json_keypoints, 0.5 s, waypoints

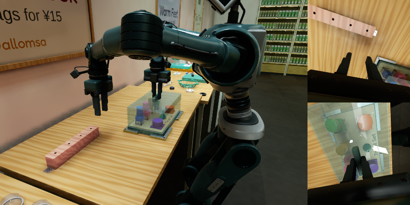R 313 38 979, 0 0 -100, -99 13 0, 15. L 465 272 989, 0 2 -100, -5 -100 -2, 38. Base. Camera 105 875 1283, 24 -90 -36, -97 -26 1
{"right": {"points": [312.0, 38.7, 1099.1, 329.7, 36.2, 979.2, 295.4, 40.7, 979.0]}, "left": {"points": [465.1, 270.0, 1108.8, 463.9, 243.1, 988.3, 466.7, 301.1, 989.4]}, "base": [0.0, 0.0, 0.000]}

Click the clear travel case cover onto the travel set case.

{"right": {"points": [313.2, 37.5, 1099.2, 334.8, 35.4, 979.1, 290.6, 41.2, 979.3]}, "left": {"points": [467.1, 270.6, 1108.0, 465.6, 243.6, 987.5, 468.3, 301.6, 988.5]}, "base": [-0.1, 0.2, 0.000]}
